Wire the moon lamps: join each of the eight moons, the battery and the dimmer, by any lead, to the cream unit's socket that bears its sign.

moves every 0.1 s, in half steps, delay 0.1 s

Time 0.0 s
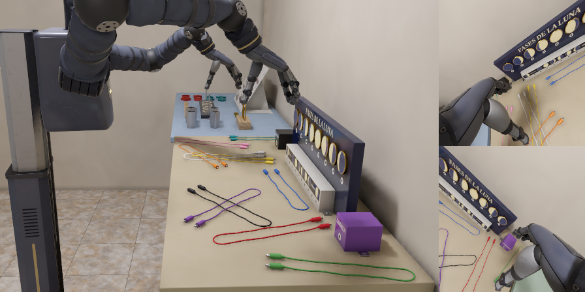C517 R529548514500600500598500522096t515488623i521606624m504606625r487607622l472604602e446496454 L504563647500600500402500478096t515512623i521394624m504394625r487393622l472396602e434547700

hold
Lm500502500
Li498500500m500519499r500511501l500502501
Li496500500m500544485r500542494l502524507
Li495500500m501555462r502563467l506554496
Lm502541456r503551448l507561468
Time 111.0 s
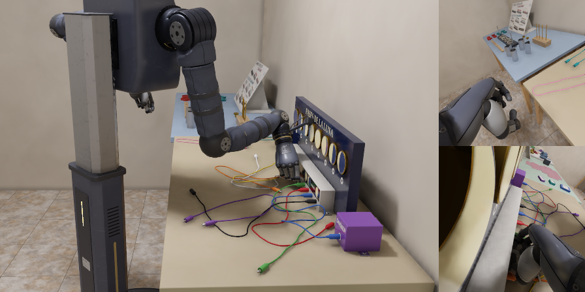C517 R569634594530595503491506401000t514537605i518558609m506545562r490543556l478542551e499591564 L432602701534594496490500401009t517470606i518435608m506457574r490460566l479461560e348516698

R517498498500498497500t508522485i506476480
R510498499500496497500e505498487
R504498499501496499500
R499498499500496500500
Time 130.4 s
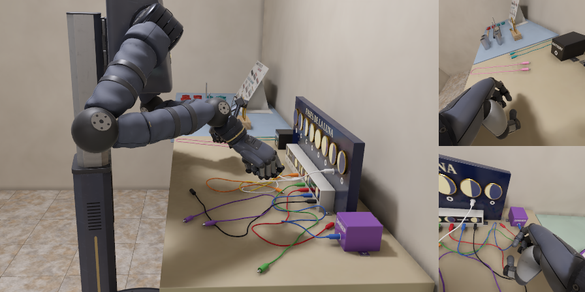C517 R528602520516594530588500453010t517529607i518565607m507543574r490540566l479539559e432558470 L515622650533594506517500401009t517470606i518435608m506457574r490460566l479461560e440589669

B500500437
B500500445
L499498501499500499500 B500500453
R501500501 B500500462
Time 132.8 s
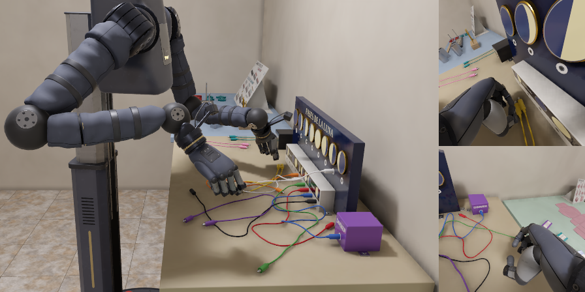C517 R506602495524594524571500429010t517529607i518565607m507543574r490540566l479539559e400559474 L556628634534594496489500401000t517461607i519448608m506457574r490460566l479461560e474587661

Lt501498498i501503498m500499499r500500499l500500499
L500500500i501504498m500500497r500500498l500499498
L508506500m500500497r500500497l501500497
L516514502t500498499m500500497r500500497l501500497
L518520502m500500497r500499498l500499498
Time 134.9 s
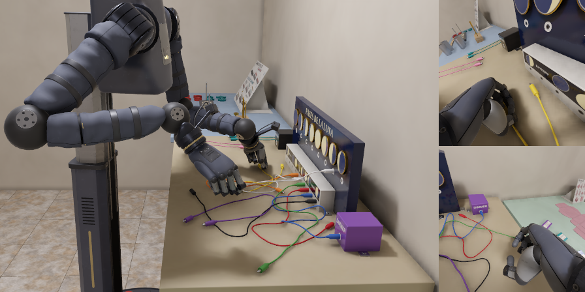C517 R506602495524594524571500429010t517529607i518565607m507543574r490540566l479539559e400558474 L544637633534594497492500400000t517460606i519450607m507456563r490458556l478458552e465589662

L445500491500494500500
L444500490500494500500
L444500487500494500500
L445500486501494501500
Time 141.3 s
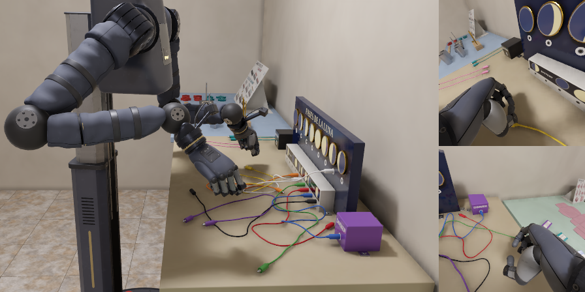C517 R506602495524594524571500429010t517529607i518565607m507543574r490540566l479539559e400559474 L537624632534594494480501402000t517460605i520449607m507456567r490459560l478460554e455589663

L500502497500506500500t501500500i500500499r500500501
L497504491500522500500t500504500i500495500m500500503r500500502l500500502
L495506489500540500500t500510501i499488501m500500505l501502503
L495508491500556500500t500512501i498486501m500500506r500500502
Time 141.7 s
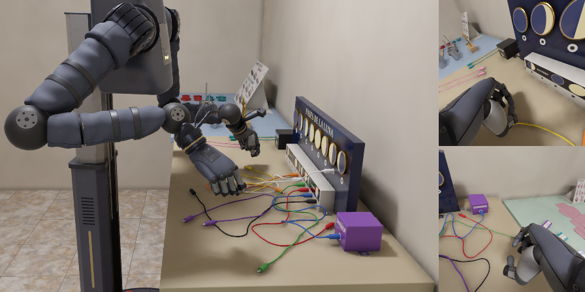C517 R506602494524594524571500429010t517529607i518565607m507543574r490540566l479539559e400559474 L537625631533594490469501405000t517462605i520446607m507457569r490458561l479460556e454589665

L496506493500570500500t500510502r500500502l500501503e496454595
L497504494499576501500t500504500r500500502e507440606
L499504496499576501500r500500502
L500502494499578499500
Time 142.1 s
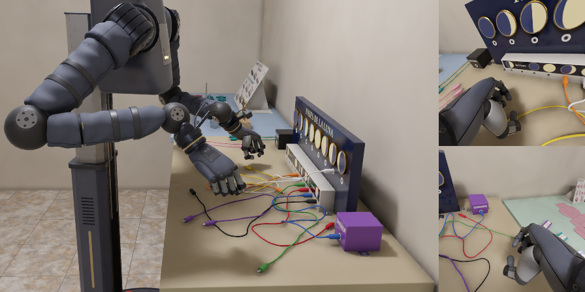C517 R506602495524594524571500429010t517529607i518565607m507543574r490540566l479539559e400559474 L536626629523594475426501433013t517473607i518434608m507457574r490458564l479461559e453580684

L500502494499578499500r500501501e531418586
L500502497499578501500i500501500
L501502499499578501500r500501501
L502502496499578501500
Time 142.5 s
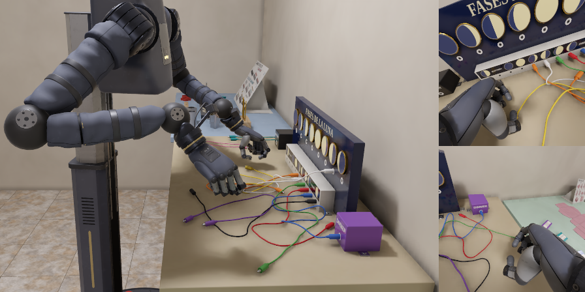C517 R506602495524594524571500429010t517529607i518565607m507543574r490540566l479539559e400558474 L535627627505594466401500486012t517473606i518434608m507457574r490459565l479461559e460563701

L502500496500574500500
L504498499499562499500
L504500499497554500500
L501500499500550500500
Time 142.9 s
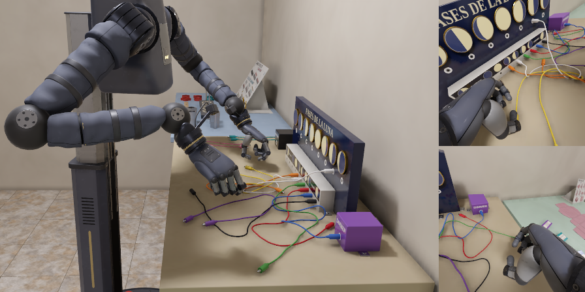C517 R506602495524594524571500429010t517529607i518565607m507543574r490540566l479539559e400558474 L534627626488594468407500537012t517473606i518434608m507457574r490460566l479461559e473549709

L503498500500544500500
L501500499500538500500
L503500497500536500500
L500502497500540500500
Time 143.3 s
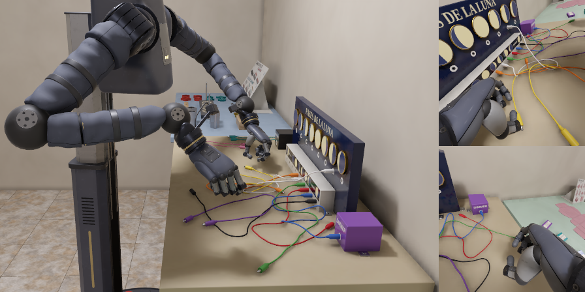C517 R506602495524594524571500429010t517529607i518565607m507543574r490540566l479539559e400558474 L534628626478594474423500564012t517473606i518434608m507457574r490460566l479461559e485539708

L500500497500552500500
L499500493500564500500
L499500493500570500500
L499500493500574500500
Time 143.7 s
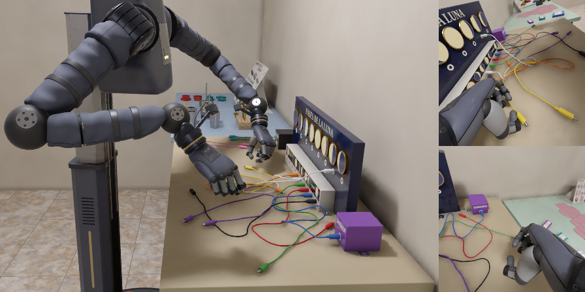C517 R506602495524594524571500429010t517529607i518565607m507543574r490540566l479539559e400558474 L534628626470594485456500590012t517473606i518434608m507457574r490460566l479461559e491542704

L499500493500578500500
L499502493500578500500
L500500494500578500500
L497502494501578501500
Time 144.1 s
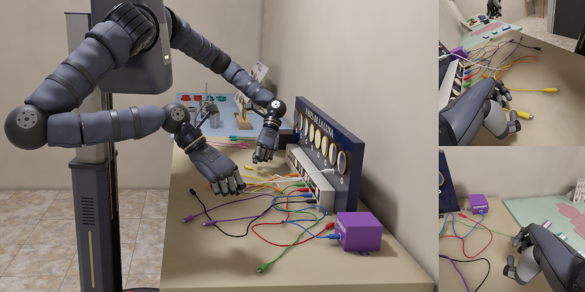C517 R506602495524594524571500429010t517529607i518565607m507543574r490540566l479539559e400558474 L533628625467594504513501599012t517473606i518434608m507457574r490460566l479461559e501547694

L496502496503576500500
L496502496501576499500e550500436
L496502496500572500500
L497500494500562500500
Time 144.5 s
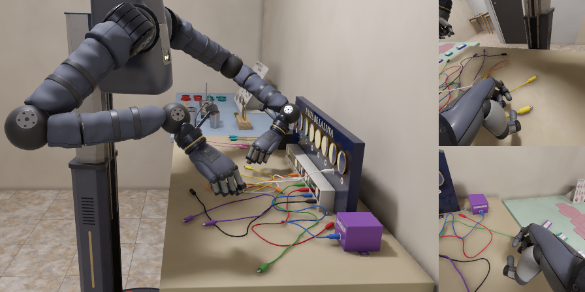C517 R506602495524594524571500429010t517529607i518565607m507543574r490540566l479539559e400559474 L533629625474594522565500576012t517473606i518434608m507457574r490460566l479461559e512549680

L497500497501548499500
L499502499501536499500
L499502499501522501500
hold
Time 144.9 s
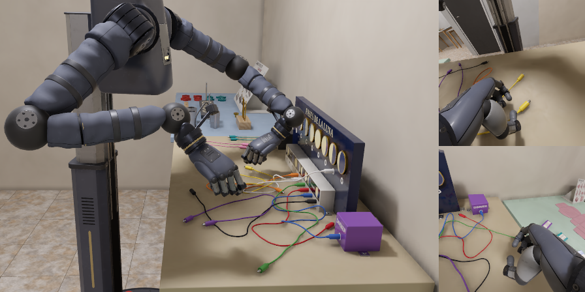C517 R506602495524594524571500429010t517529607i518565607m507543574r490540566l479539559e400559474 L533629624483594529587500550012t517473606i518434608m507457574r490460566l479461559e518549671

hold
hold
L497508508500496500500
L494516517500494500500
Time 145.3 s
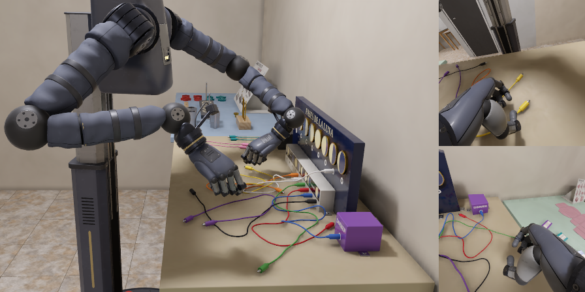C517 R506602495524594524571500429010t517529607i518565607m507543574r490540566l479539559e400559474 L533629624483594530587500548012t517473606i518434608m507457574r490460566l479461559e518549670

L491522520499492499500
L491526517499492499500
L493524513
L496520507
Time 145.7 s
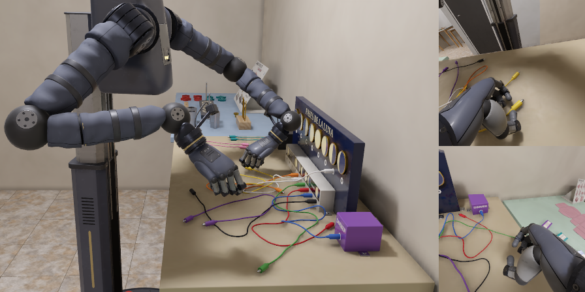C517 R506602495524594524571500429010t517529607i518565607m507543574r490540566l479539559e400559474 L531634628482594529585500553012t517473606i518434608m507457574r490460566l479461559e516551672

L497516503
L499512501
hold
hold
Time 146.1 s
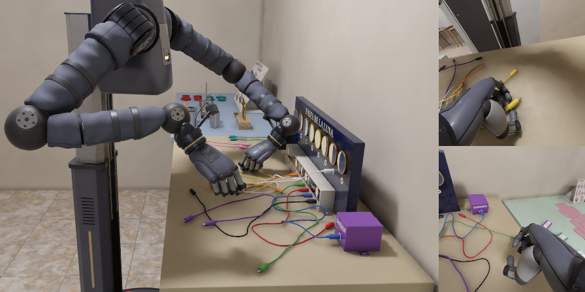C517 R506602494524594524571500429010t517529607i518565607m507543574r490540566l479539559e400559474 L531637629482594529585500553012t517473606i518434608m507457574r490460566l479461559e515553672

hold
Lt500495500i500505500e506494497
L500500500501500501500
Lt501496500i501505500
Lt501498500i501505500
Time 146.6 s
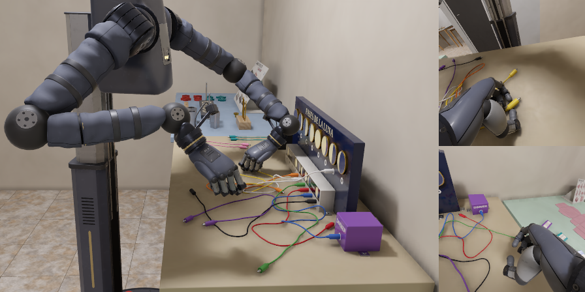C517 R506602495524594524571500429010t517529607i518565607m507543574r490540566l479539559e400558474 L531637629482594529585500553007t517469606i518438608m507457574r490460566l479461559e515552671

Li500505500
Lt500498500i500501500
Lt501493496i502508495m500500499r500500499l500499499
L500498500t502483490i504516488m500500497r500500497l501499498
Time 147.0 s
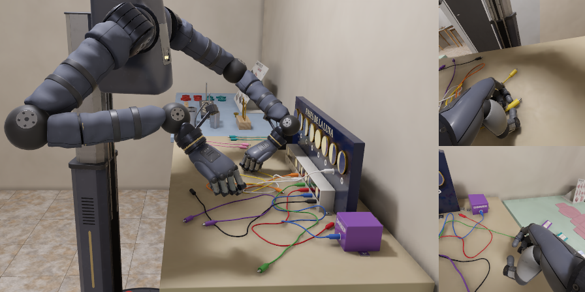C517 R506602495524594524571500429010t517529607i518565607m507543574r490540566l479539559e400559474 L530637629482594529585500553004t518468607i518442609m507457574r490460566l479461559e516552671

L500486500t502480488i504519486l501499497
L500476500501496499500t502485492i503515491m500500497r500500497
L501482501501474499500t502483491i503517490m500500497r500500497l500500498
L501490501500450497500t503483490i504518489m500500497r500500497l500500498
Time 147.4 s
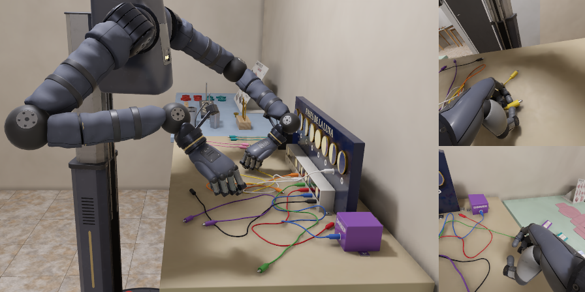C517 R506602495524594524571500429010t517529607i518565607m507543574r490540566l479539559e400559474 L531635629482594529584500554000t517465605i519443607m507456571r490460563l479460556e515551673

L501494501502436496500t502482489i504518487m500500497r500500497l500500498
L501494501504430496500t503481488i504519486m500500497r500500497l500499498
L501494501503430497500t503479486i505521484m500500497l500499498e463488557
L503494500503430497500t504477484i506523482m500500497r500499498l500499498
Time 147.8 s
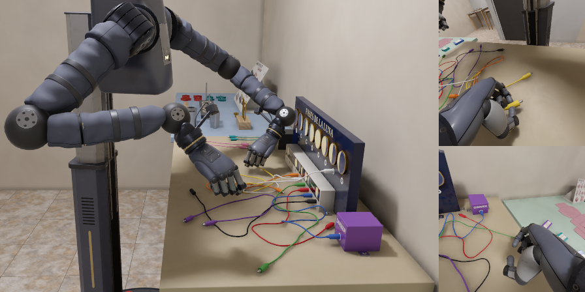C517 R506602495524594524571500429010t517529607i518565607m507543574r490540566l479539559e400558474 L531633629473594521552496585000t517465606i519443608m507456567r490460559l479460554e509550683

L503494500504430499500m500500497r500499498l500499498
L503492500504430499500m500499498
L501492499504430499500e457480548
L501492499504430499500i506523481m500499499r499499499e462474544
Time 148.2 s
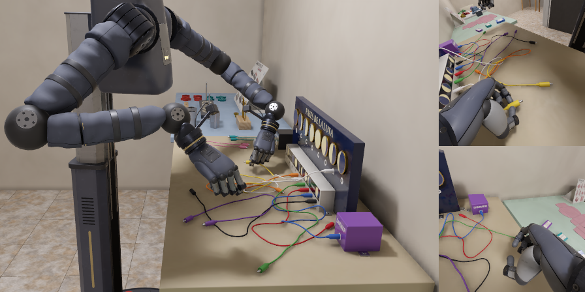C517 R506602494524594524571500429010t517529607i518565607m507543574r490540566l479539559e400559474 L531631628466594508502493600000t518464606i518443608m507456564r490459557l478458552e500547695

L501492499506430500500e468472539
L503494497506430500500
L504494496504432502500
L504494496503436503500e471494519
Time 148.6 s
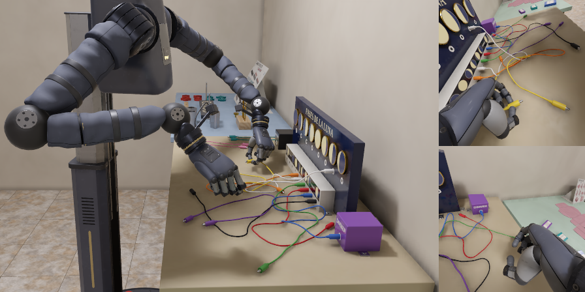C517 R506602495524594524571500429010t517529607i518565607m507543574r490540566l479539559e400559474 L532630627466594493451488586000t518464606i518443608m507455563r490458556l478458551e493542703

L503494494503438503500e461516514
L503496492503436503500e452534510
L504496493503434503500e450542503
L507496493503430503500
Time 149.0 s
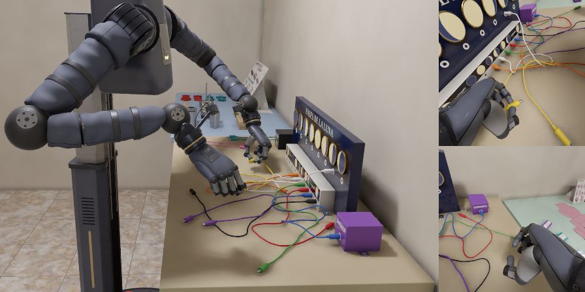C517 R506602495524594524571500429010t517529607i518565607m507543574r490540566l479539559e400559474 L533629625471594480417485554000t518464606i518443608m507455563r490458556l478458551e485544706

L509498492504428504500
L510498490503428503500
L510498490501428504500
L509498489501428504500
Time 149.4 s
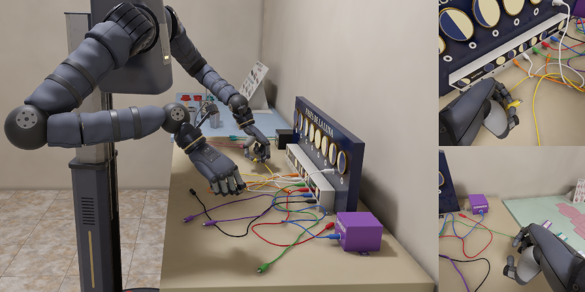C517 R506602495524594524571500429010t517529607i518565607m507543574r490540566l479539559e400558474 L535628623482593469402482504000t518464606i518443608m507455563r490458556l478458551e477554704

L510500488500430503500
L509502486498430504500e496558449
L509502483498430504500e502558441
L512500483498430504500e504558431
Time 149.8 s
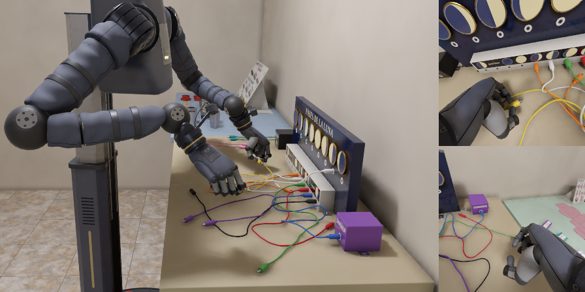C517 R506602495524594524571500429010t517529607i518565607m507543574r490540566l479539559e400559474 L537628620497593463414479453000t518464606i518443608m507455563r490458556l478458551e474567695

L512502483497430506500e504556425
L515504483497430506500e507552420
L517504484497430503500e511546415
L522504482497430503500e513538414
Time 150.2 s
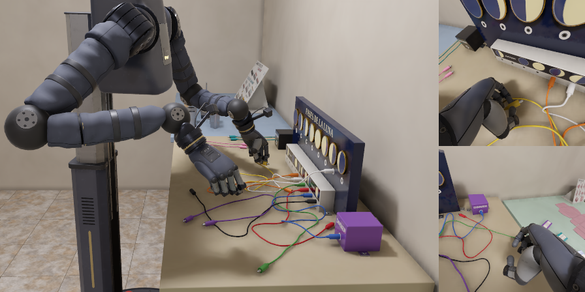C517 R506602495524594524571500429010t517529607i518565607m507543574r490540566l479539559e400559474 L541628617514592464451475416000t518464606i518443608m507455563r490458556l478458551e475579679

L523508484497434503500e512530417
L524510488497444500500e512522428
L521512494497458500500e513514447
L520512498499476501500
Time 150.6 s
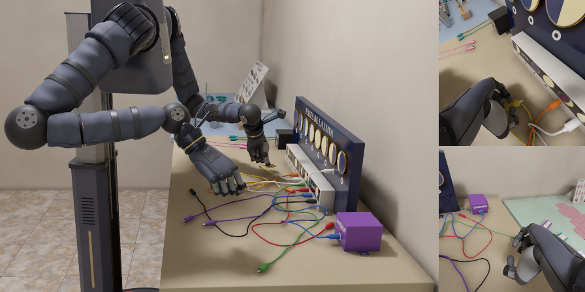C517 R506602494524594524571500429010t517529607i518565607m507543574r490540566l479539559e400558474 L546630614529591472497472404000t518464606i518443608m507455563r490458556l478458551e477586661

L517510501500490500500
hold
hold
L500498500500500500500
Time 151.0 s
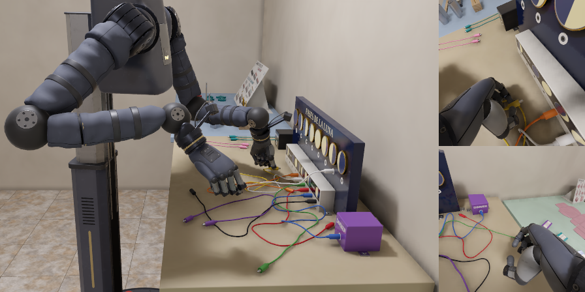C517 R506602495524594524571500429010t517529607i518565607m507543574r490540566l479539559e400559474 L550632614532591475508471405000t518464606i518443608m507455563r490458556l478458551e479586657

L500500500
L500500500
hold
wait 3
L510504502500502500500
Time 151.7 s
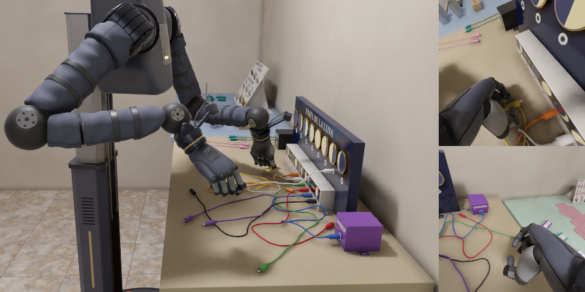C517 R506602495524594524571500429010t517529607i518565607m507543574r490540566l479539559e400559474 L550631614532591475508471405000t518464606i518443608m507455563r490458556l478458551e479586657

L523506504499504499500
L531508504499506499500
L534508504499508499500
L535504502
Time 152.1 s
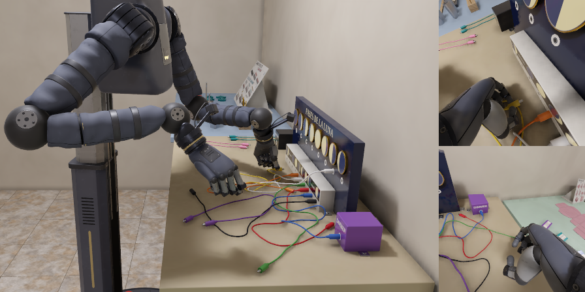C517 R506602495524594524571500429010t517529607i518565607m507543574r490540566l479539559e400559474 L554633614532591474505471405000t518464606i518443608m507455563r490458556l478458551e481586657

L530502502500504500500
L523500501500502500500
L517500501
L514500500
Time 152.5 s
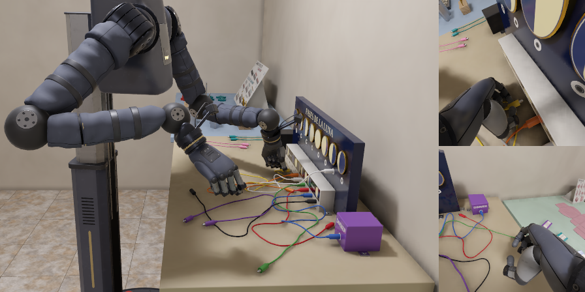C517 R506602495524594524571500429010t517529607i518565607m507543574r490540566l479539559e400559474 L560633615531591472502470405000t518464606i518443608m507455563r490458556l478458551e485584656

L513500502
L511498500501494501500
L511498500500486503500e519494485
L514498500500480506500
